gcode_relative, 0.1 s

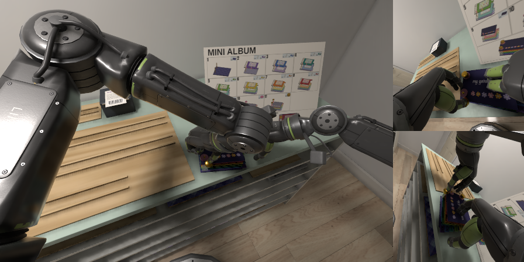R 432 -109 849, 7 25 -97, 18 95 26, 66, tips 15 6 124, 24 87 125, 6 87 125, -10 40 66, -21 39 60. L 395 10 874, 1 4 -100, -70 -71 -4, 28, tips 15 -25 125, 24 -68 125, 6 -68 125, -10 -41 63, -22 -40 56. Base. Head 6 46. Camera 98 5 1270, 70 7 -71, 10 -100 0

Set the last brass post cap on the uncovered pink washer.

T1 G91 G1 X0.0 Y0.0 Z0.0 A0.0 B0.0 C0.0 S67.0
T2 G91 G1 X-0.1 Y-0.1 Z-1.9 A0.0 B0.0 C0.0 S27.0
T2 M100 (ring) 0.0 -0.1 1.0
